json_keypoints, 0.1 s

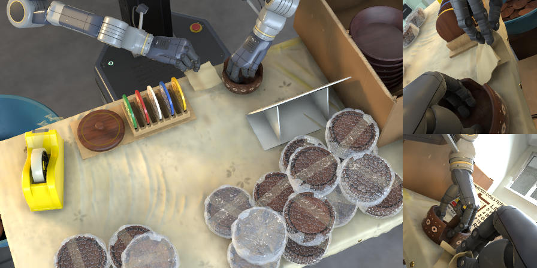R 452 -76 55, 38 47 -80, 57 56 60, 0, tips 17 35 125, 24 45 124, 6 45 124, -10 43 55, -22 42 50. L 510 36 23, 0 0 -100, -27 96 0, 23, tips 15 -32 124, 21 -74 125, 4 -65 126, -10 -37 59, -21 -37 55. Camera 1364 -508 1408, -46 22 -86, 46 89 -2
{"right": {"points": [405.4, -131.6, 150.2, 445.9, -81.2, 48.6, 457.2, -69.9, 60.6], "thumb": [16.6, 35.1, 124.6], "index": [24.0, 45.4, 124.1], "middle": [5.8, 45.1, 124.5], "ring": [-10.1, 43.5, 55.4], "little": [-21.9, 42.1, 50.2]}, "left": {"points": [510.2, 36.5, 142.6, 504.6, 57.0, 22.5, 516.0, 15.9, 22.6], "thumb": [14.5, -32.1, 124.4], "index": [21.2, -74.2, 125.1], "middle": [3.9, -65.3, 125.9], "ring": [-10.2, -37.3, 58.6], "little": [-21.4, -37.4, 54.5]}}

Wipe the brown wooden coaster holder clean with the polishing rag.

{"right": {"points": [405.4, -131.6, 150.1, 445.8, -81.2, 48.5, 457.2, -69.9, 60.6], "thumb": [16.8, 51.1, 119.3], "index": [21.5, 39.9, 121.9], "middle": [5.2, 39.7, 121.4], "ring": [-10.2, 43.6, 55.0], "little": [-21.6, 41.8, 50.3]}, "left": {"points": [511.2, 36.0, 146.9, 501.1, 54.4, 26.9, 521.3, 17.8, 26.9], "thumb": [14.3, -32.5, 124.1], "index": [21.2, -74.0, 124.9], "middle": [3.8, -65.2, 125.9], "ring": [-10.2, -37.3, 59.5], "little": [-20.8, -37.5, 54.3]}}
